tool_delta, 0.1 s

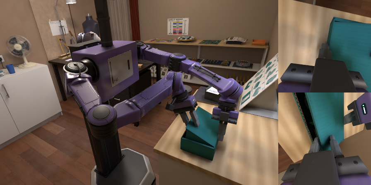R 203 466 603, 37 90 -23, 76 -44 -49, 32. L 313 513 558, -21 91 -36, -84 2 54, 0. Base. Camera 573, -3 44 90, 100 7 0

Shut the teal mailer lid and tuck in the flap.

R499487508495500500505 L500500501500500500500 B500500500
